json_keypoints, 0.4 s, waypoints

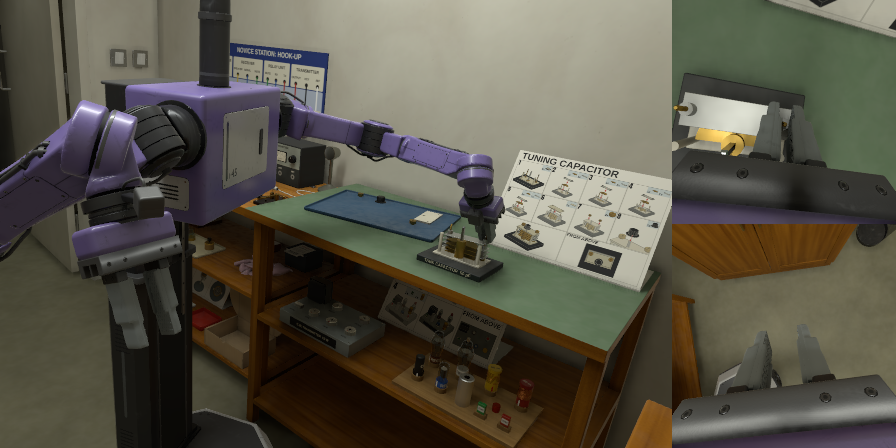R 303 -551 200, 39 -14 -91, -33 -95 1, 31. L 641 329 94, 26 48 -84, 92 -38 7, 13. Base. Camera 622 -971 511, -27 91 -32, 95 31 9
{"right": {"points": [255.5, -534.0, 309.2, 311.1, -527.4, 200.0, 294.6, -575.2, 200.4]}, "left": {"points": [610.2, 271.6, 195.0, 656.4, 322.7, 95.4, 626.2, 335.2, 93.1]}, "base": [0.0, 0.0, 0.000]}

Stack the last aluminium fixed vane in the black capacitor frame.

{"right": {"points": [255.5, -534.1, 309.2, 311.0, -527.4, 200.0, 294.5, -575.3, 200.4]}, "left": {"points": [614.6, 269.1, 191.0, 651.1, 324.8, 90.6, 632.6, 332.4, 90.1]}, "base": [0.1, 0.0, 0.000]}
